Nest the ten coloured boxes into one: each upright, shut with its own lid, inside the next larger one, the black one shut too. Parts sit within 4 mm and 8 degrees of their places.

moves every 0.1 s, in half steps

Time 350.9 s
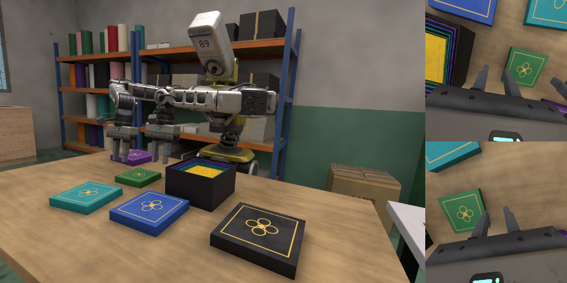C511 R414563439495599486408500539033e384494509 L455558421494599487408500539033e526503405

R500512500 L500538500498500501500
R502506499 L502524499
R502504499 L500514500500500500500
L502508499
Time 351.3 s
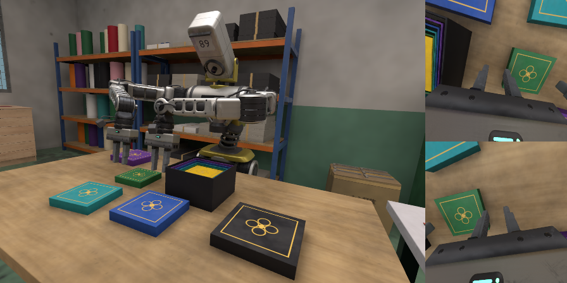C511 R414565439494599486408500539033e384495509 L455565421494599486408500539033e526507405

L500504500
L500502500
hold
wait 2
R500510500 L500510500
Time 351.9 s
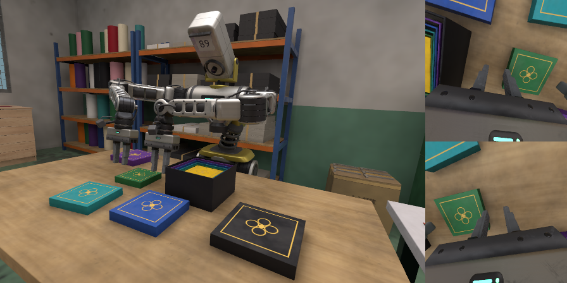C511 R414565439494599486408500539033e384495509 L455565421494599486408500539033e526507405

R500520500 L500520500
R500526500 L500526500
R498524501 L500524500
R498520501 L500520500
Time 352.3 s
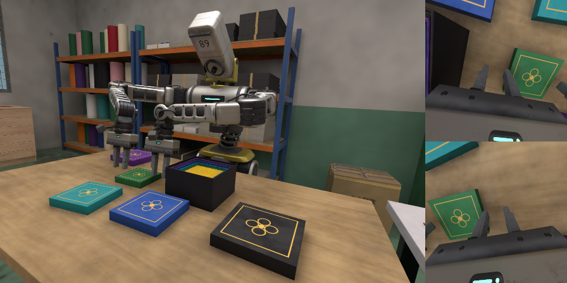C511 R414570439494599486408500539033e384497508 L455570421494599486408500539033e526509405

R500516500 L500514500
R500510500 L500510500
R500504500
R504502498 L496502502e494492501
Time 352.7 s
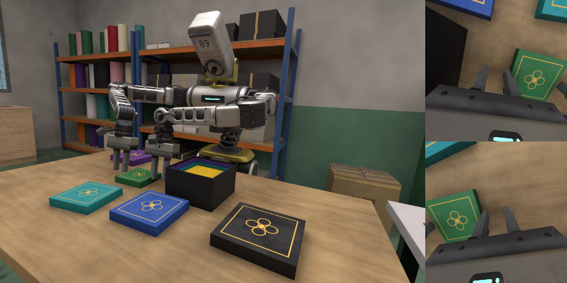C511 R414572439494599486408500539033e384498508 L455572421494599486408500539033e526511406

R508500498 L493500504e492492502
R510500497 L491500505
R509500495 L493500504
R505500497 L494500501
